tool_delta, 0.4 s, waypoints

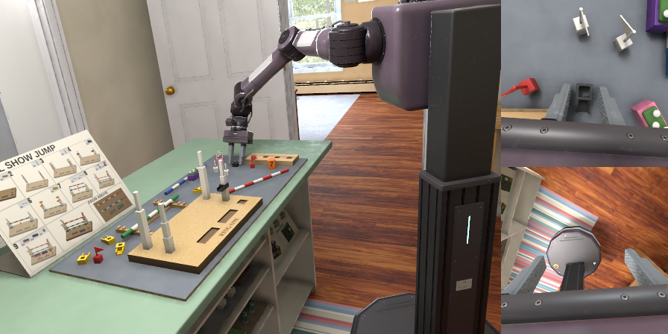R 554 280 1580, 0 100 0, 99 0 15, 110. L -119 534 1539, -19 91 -36, -88 0 47, 37. Base. Camera 1379, -4 34 94, 99 11 0

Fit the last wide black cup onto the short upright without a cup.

R500500500 L500500500500500500479 B500500500
